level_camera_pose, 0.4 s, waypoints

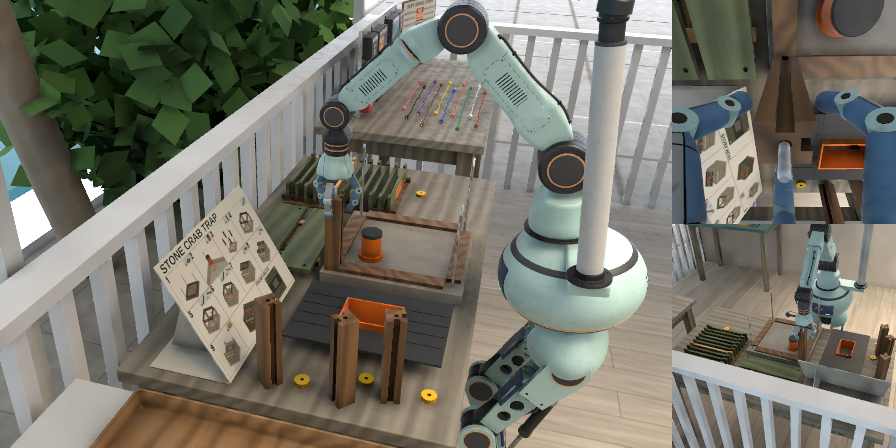R 15 733 1469, -1 100 0, 69 1 -72, 62, tips 0 -39 146, 34 20 146, -33 19 146. Base. Camera 951, 1 47 88, 100 -3 0
R504683617499600500569501428062t500500500i500500500m500500500 B500500500

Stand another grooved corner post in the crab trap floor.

R504663615499600500569501428063t500499500m499501500
